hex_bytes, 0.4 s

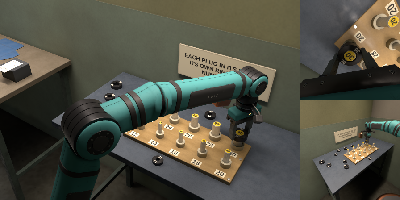R 328 763 868, 0 100 1, -90 0 -44, 58. Camera 830, 0 58 82, 100 0 0

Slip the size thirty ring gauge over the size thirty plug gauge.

7FD801919800800800841
